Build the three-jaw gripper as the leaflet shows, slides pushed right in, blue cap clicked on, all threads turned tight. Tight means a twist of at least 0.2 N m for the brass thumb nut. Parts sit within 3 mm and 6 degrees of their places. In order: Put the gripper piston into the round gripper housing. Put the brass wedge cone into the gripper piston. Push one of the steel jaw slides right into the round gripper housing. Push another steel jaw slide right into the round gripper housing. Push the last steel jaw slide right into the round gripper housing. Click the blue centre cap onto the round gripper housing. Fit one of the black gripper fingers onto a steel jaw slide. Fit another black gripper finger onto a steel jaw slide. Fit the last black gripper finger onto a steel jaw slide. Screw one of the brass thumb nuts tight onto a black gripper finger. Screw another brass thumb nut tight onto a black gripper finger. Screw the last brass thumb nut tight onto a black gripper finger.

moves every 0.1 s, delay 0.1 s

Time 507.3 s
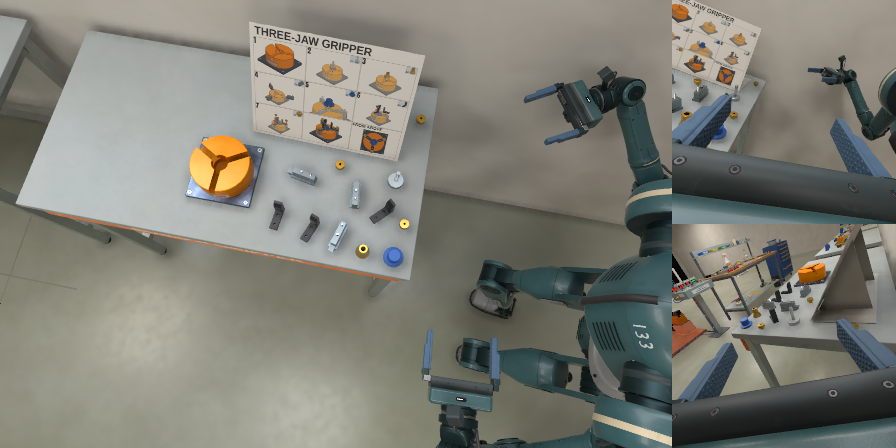C575 R620726373404513474474504597110e710761338 L560711250516507598598488485110e597764180

hold
R500498500 L500498500
R500493500e500493500 L500492500e500493500
R500485500e500484499 L500485500e501485500
R500478500e500478500 L500479500e500478500
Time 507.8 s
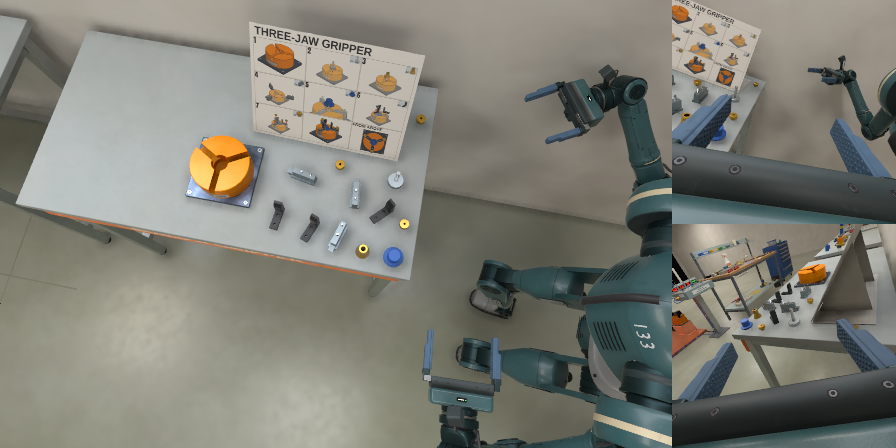C575 R620723373404513474474504597110e710760338 L560709250516507598598488485110e597763180

R500474500e500477502 L500474500e497476500
R500473500e500477503 L500473500e496476499
R500476500e500478502 L500476500e498477500
R500479500e500479500 L500479500e500479500
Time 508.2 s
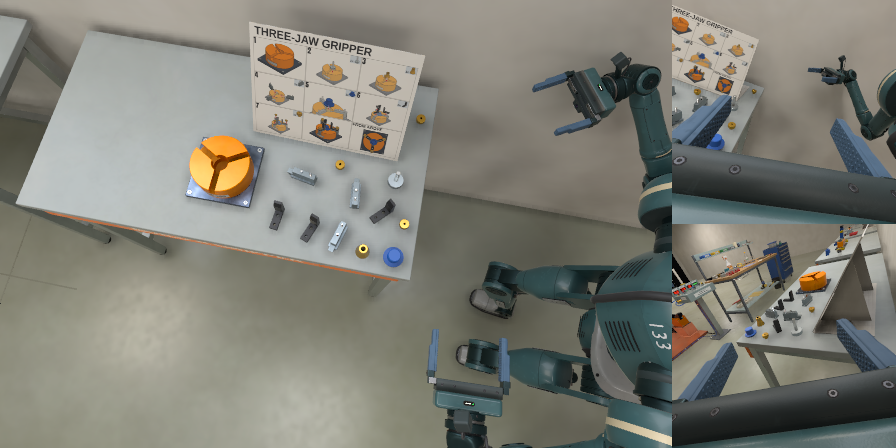C575 R620712373404513474474504597110e710751339 L560698250516507598598488485110e596753180

R500480500e500479499 L500480500e501480500
R500480500e500479499 L500479500e501479500
R500479500e500479499 L500479500e501479500
R500479500e500478499 L500479500e501479500
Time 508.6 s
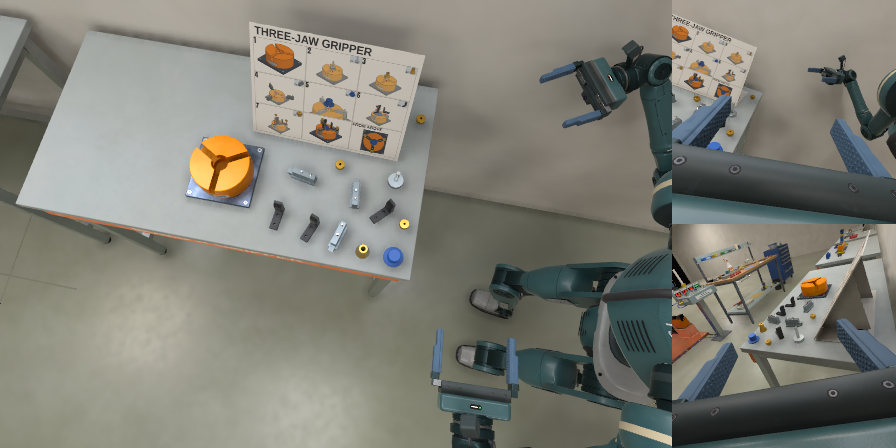C575 R620704373404513474474504597110e710742339 L560689250516507598598488485110e596744180

R500479500e500479499 L500480500e501479500
R500482500e500479497 L500482500e503480500
R500488500e500484496 L500488500e504485501
hold
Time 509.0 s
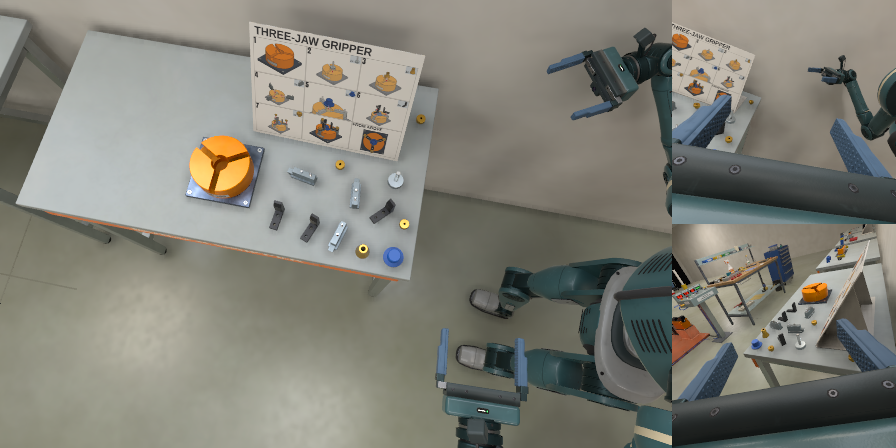C575 R620695373404513474474504597110e710733339 L560681250516507598598488485110e596735180

hold
hold
hold
hold
hold
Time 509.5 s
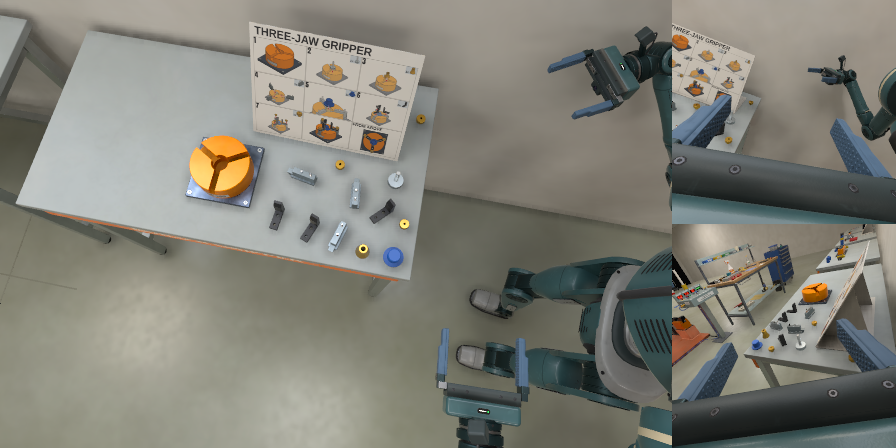C575 R620695373404513474474504597110e710731338 L560681250516507598598488485110e597733180

B502502501
B506506503
B510511506
B513515508
B516518509
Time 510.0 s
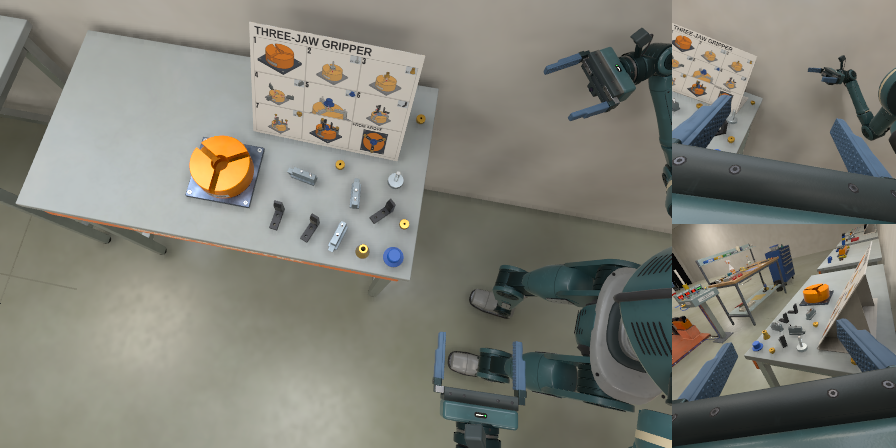C575 R616695372405513473473504596110e706731337 L557681248515507599598488486110e595733178

B520521511
B523525513
B525528514
B528531515
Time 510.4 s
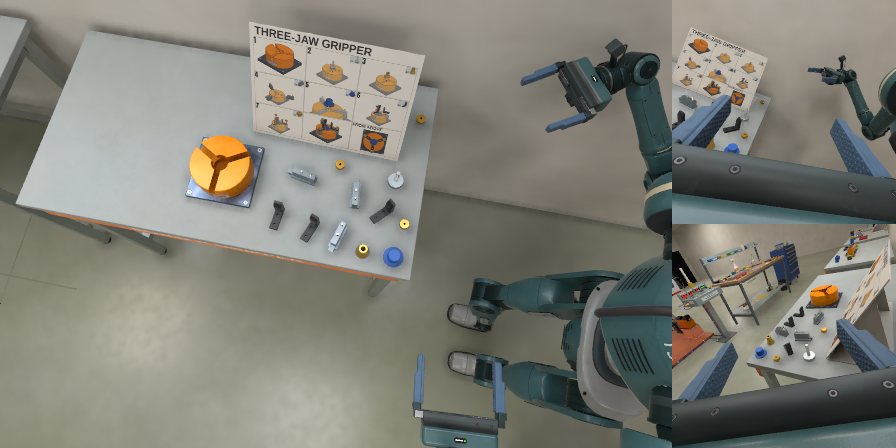C575 R602695364405513470470504595110e693731333 L547681239512507599599488489110e587733170

B530534517
B532536518
B533537519
B534538520
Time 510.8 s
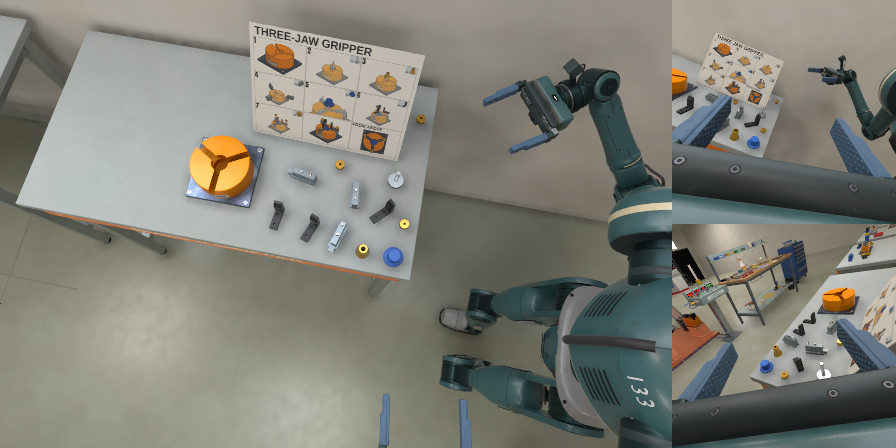C575 R580695352407513465466504594110e673731325 L531681224507507599599488494110e574733157

B535540521
B536541521
B536540520
B536540520
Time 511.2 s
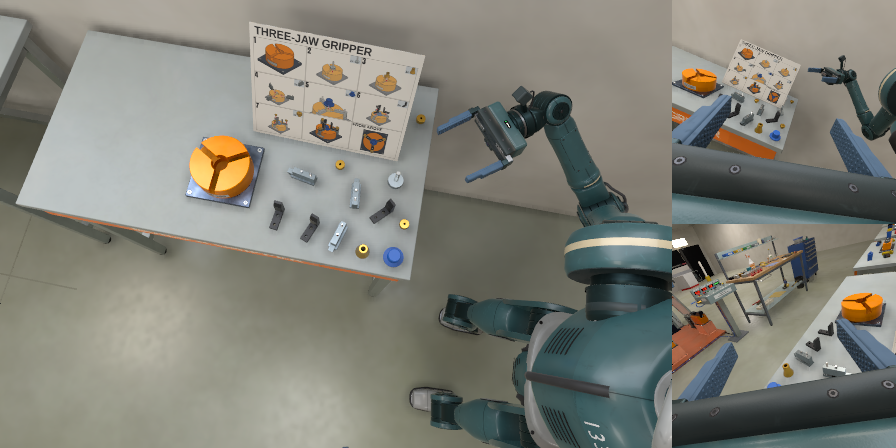C575 R555695336409513460460504592110e649731314 L514681205501507600599488500110e561733141

B535539520
B534538520
B533537519
B532535518
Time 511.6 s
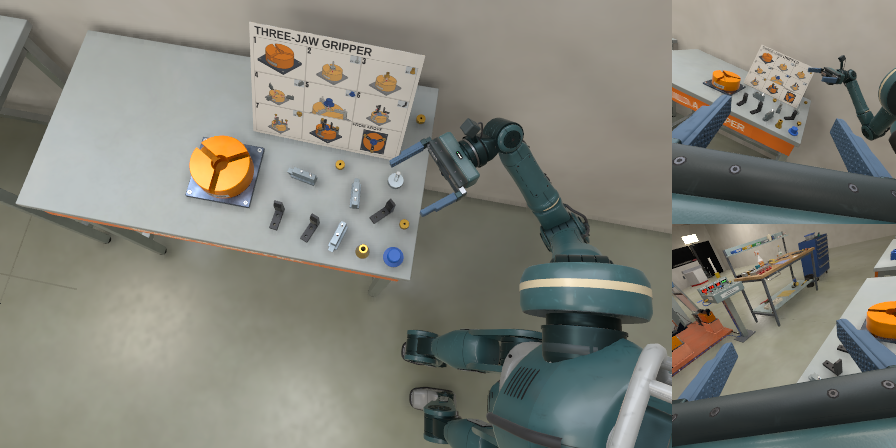C575 R531695318412513455455504589110e626731302 L497681185495507600599488505110e548733124

B530533517
B527530515
B524527513
B521523512
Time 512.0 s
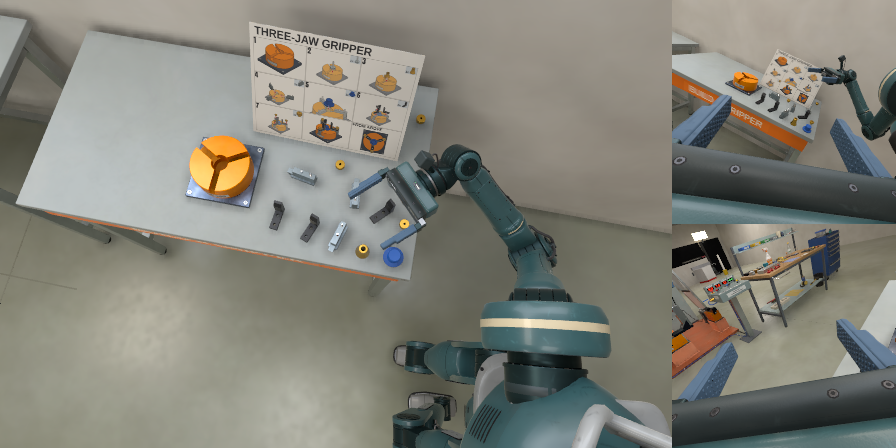C575 R511695302414513450450504587110e607731291 L484681168490507599599488510110e538733109

B518520511
B515517509
B512513507
B508509504
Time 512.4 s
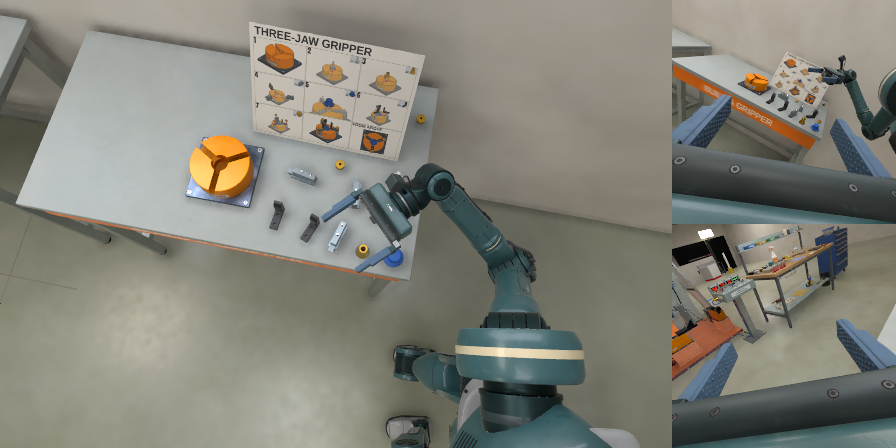C575 R499695291416513448448504585110e595731283 L476681156487507599598488514110e532733099

B505505502
hold
B503502496
B506505490
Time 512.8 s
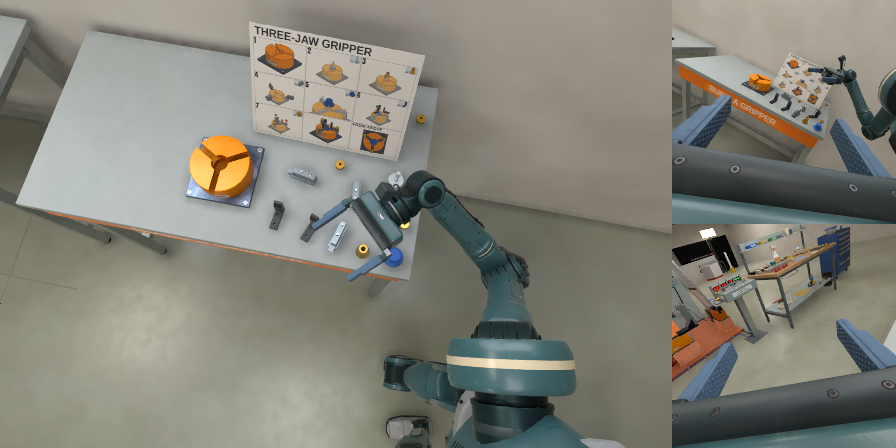C575 R496695288416513447447504585110e592731281 L474681153486507599598488514110e530733096

B511508484
B515510479
B518513474
B522516468
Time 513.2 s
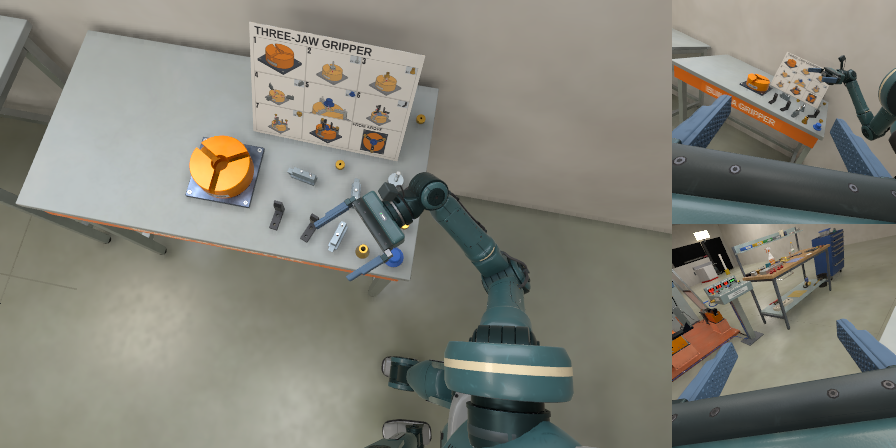C575 R496695289414513450450504587110e592731278 L469681155490507599599488510110e523733096

B525518463
B529520458
B532522454
B535524449
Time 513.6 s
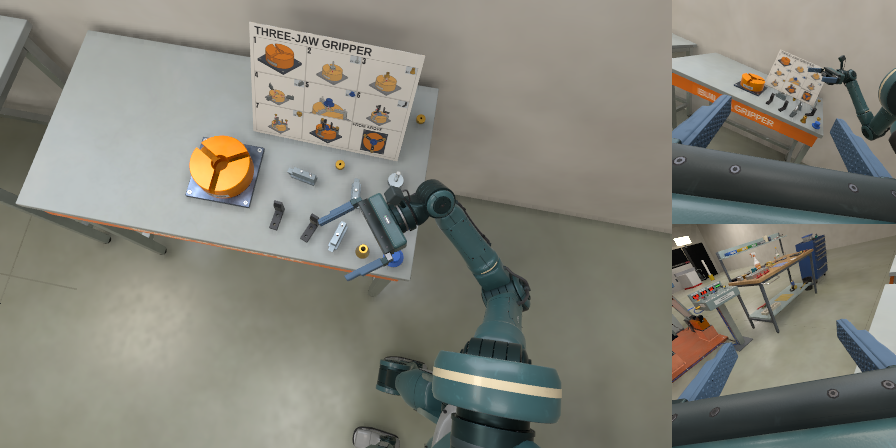C575 R497695290409513460460504592110e591731269 L455681159501507600599488500110e503733095

B538525445
B541527441
B544529437
B546531434
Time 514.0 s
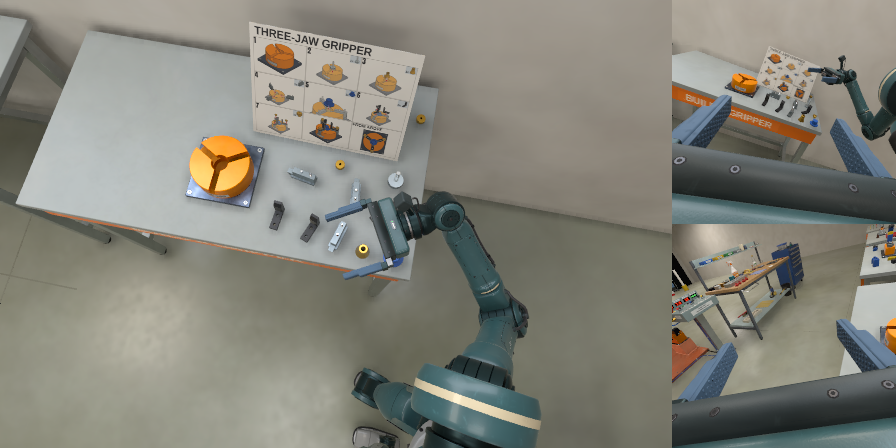C575 R498695291404513475475504597110e587731255 L436680169517507598598488484110e473733098

B548532430
B551533427
B553534425
B554535423
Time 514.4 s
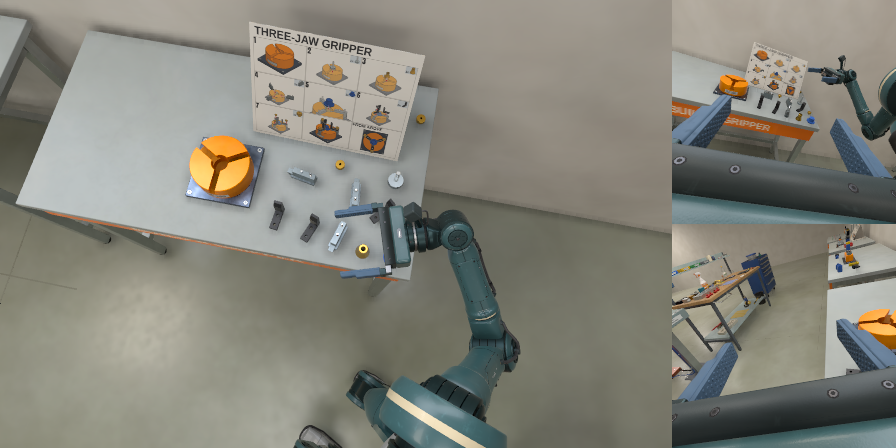C575 R499695293401513495495504600110e580731240 L414681185537507593593488464110e436733109

B555536421
B556536419
B557536419
B557536418
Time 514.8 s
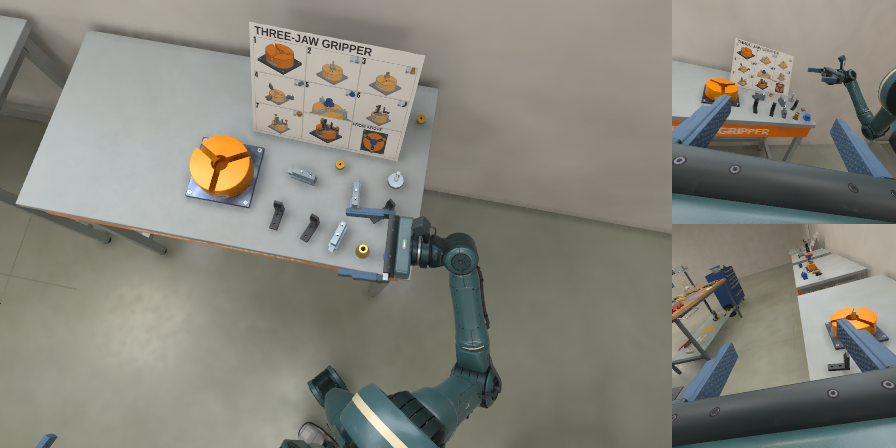C575 R501695294402513518518504598110e567731224 L394681209557507582582488444110e397733130

B557537418
B557537418
B557537419
B557537419
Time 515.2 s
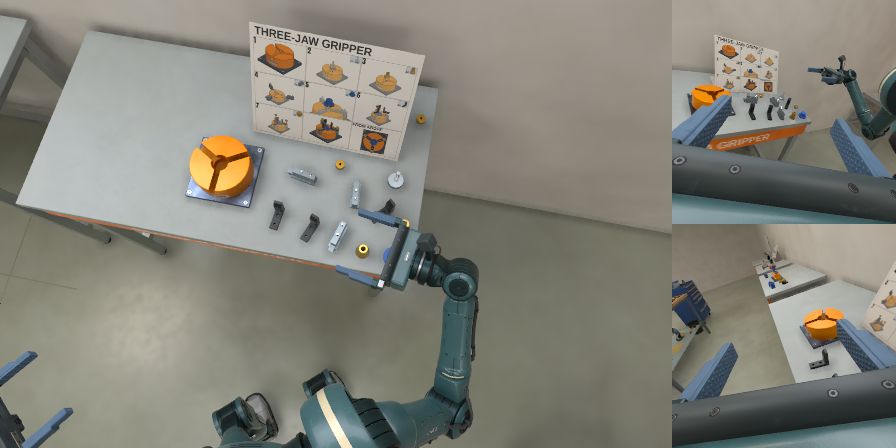C575 R504695295410513541541504591110e551731211 L379681238575507566566488426110e363733160

B556536420
B555535422
B554534424
B551533427
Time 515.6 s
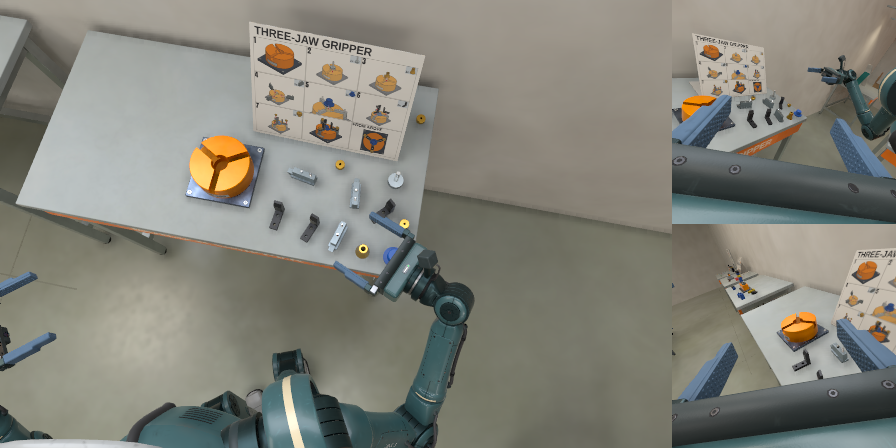C575 R507695295422513561562504579110e533731203 L372681270588507546547488412110e338733197

B549532429
B547531431
B545530435
B542529439
